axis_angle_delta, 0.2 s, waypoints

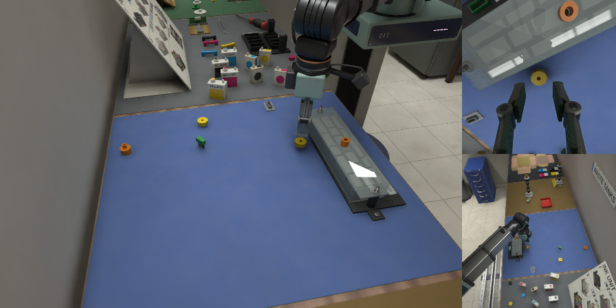R 564 -491 61, 0 0 -100, 91 -41 0, 36. Base. Camera 1093 -734 480, -74 11 -66, 17 98 -2

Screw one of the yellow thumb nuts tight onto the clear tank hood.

position: 0.0 0.0 -0.2; rotation: 0.00 0.00 1.00 3.6; gripper: 4.4
base: -0.1 0.0 0.0
